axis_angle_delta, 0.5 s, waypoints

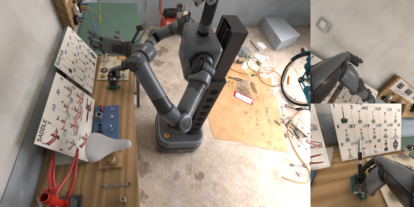R 580 -7 852, 22 49 -84, 84 -54 -9, 18, tips 17 23 124, 26 70 125, 6 45 65, -14 43 57. L 548 169 1320, 39 -91 -16, -92 -38 -8, 96, tips 17 13 122, 29 -106 123, 6 -107 125, -18 -107 121. Base. Camera 404 876 1754, -9 -60 -79, -100 6 7

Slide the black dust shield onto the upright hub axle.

right position: -0.8 -2.8 0.4; rotation: -0.54 0.14 0.83 3.4; gripper: 3.1; thumb: 0.0 -1.0 0.0; index: 0.1 1.0 0.0; middle: 0.0 -0.1 0.5; ring: 0.0 -0.1 0.5
left position: 0.0 0.0 0.0
base: 0.0 0.0 0.0
